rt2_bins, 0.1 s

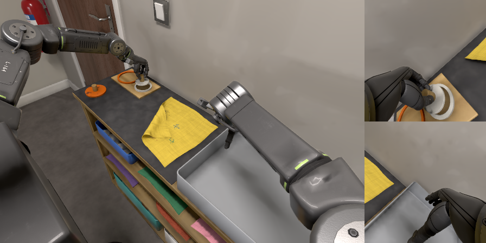R 557 -113 962, 0 0 -100, 100 0 0, 81, tips 13 -10 103, 18 89 104, 3 90 105, -11 90 102, -24 88 86. L 633 438 875, 0 0 -100, -100 0 0, 14, tips 13 -27 104, 18 -52 105, 3 -56 105, -10 -48 102, -23 -50 92. Base. Camera 154 -286 1402, 52 50 -69, 71 -71 1

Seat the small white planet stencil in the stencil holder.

0 128 128 128 128 128 128 0 128 128 128 128 128 128 128 128 128 128 128 128 128 128 128 128 128 127 130 127 128 255 128 128 128 128 128 128 128 128 128 128 128 128 128 128 128 128 128 128
